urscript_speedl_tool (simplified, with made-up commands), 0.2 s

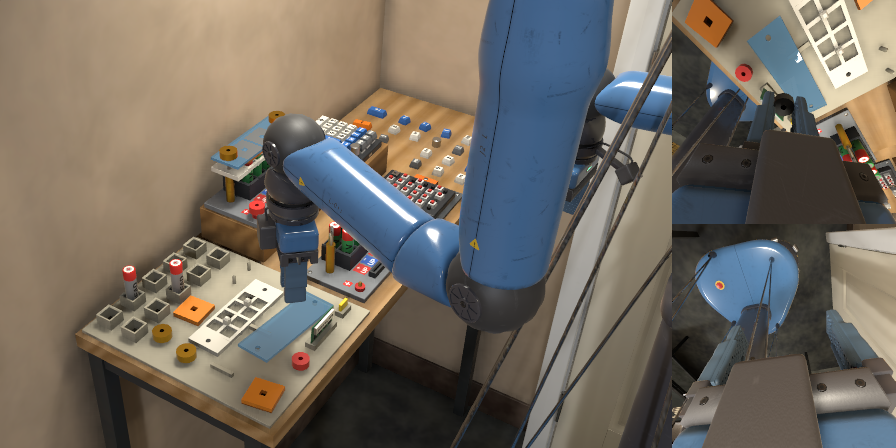R 363 777 1067, 0 100 0, 58 0 82, 94. L -34 778 905, 0 100 -1, -20 1 98, 23. Base. Camera 876, 2 60 80, 100 -3 0

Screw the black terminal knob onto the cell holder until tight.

right: speedl(in_tool([0.000, 0.000, 0.000, 0.00, 0.00, 0.00]), a=5)
right: rq_move(0)
left: speedl(in_tool([-0.162, 0.136, 0.000, -0.01, 0.00, -0.69]), a=5)
left: rq_move(201)
set_base([0.000, 0.000, 0.00])
